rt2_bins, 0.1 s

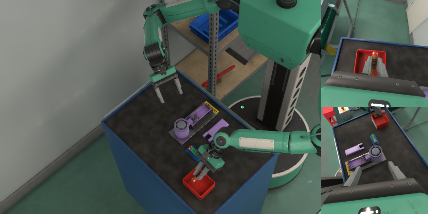R 536 -229 1135, 24 57 -78, 93 -38 0, 80. L 731 64 1046, 62 -14 -77, -22 -98 0, 17. Camera 1341 544 2788, -37 -39 -84, -63 77 -8

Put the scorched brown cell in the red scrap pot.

0 128 128 128 128 128 128 68 129 129 126 128 128 128 255
